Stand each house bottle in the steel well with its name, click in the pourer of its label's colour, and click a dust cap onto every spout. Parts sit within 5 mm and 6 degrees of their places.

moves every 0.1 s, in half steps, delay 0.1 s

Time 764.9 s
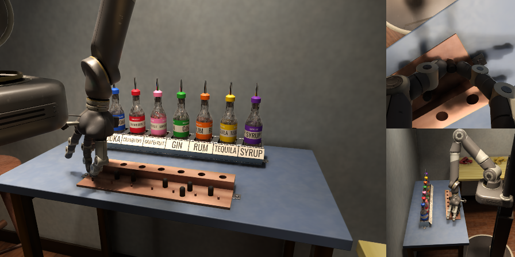C519 R429593426483598495435492575010t500483676i530606671m500517678r470608670e471433407

R500506500i500494503r500495503
R500510500
R500508500i500496502r500498501
Ri500496502r500498501
hold
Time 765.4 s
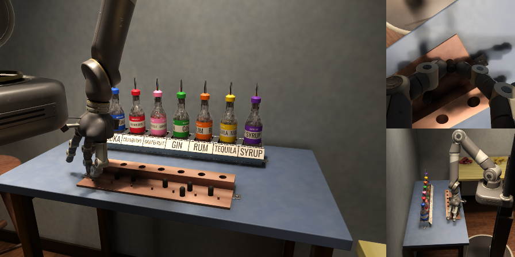C519 R429594426483598495435492575010t500483676i530599675m500517678r470603673e471434409

hold
Rt500504498m500494498
Rt500499500i500502499m500499500r500501500
Rt500498500m500501500
Rt500497500m500503500
Rt500497500m500504500
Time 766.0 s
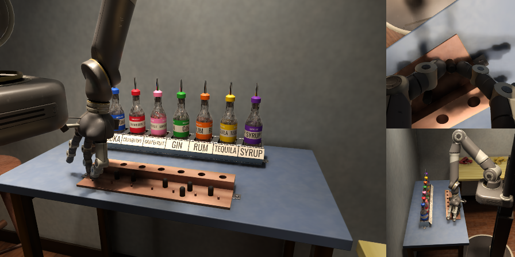C519 R429594426483598495435492575013t500481676i530598675m500518678r470604673e471434409

Rt500491500i500508496m500508500r500505496
Ri500516490m500506500r500509494
Ri500516490r500517487
Ri500515489
Ri500512491r500510492
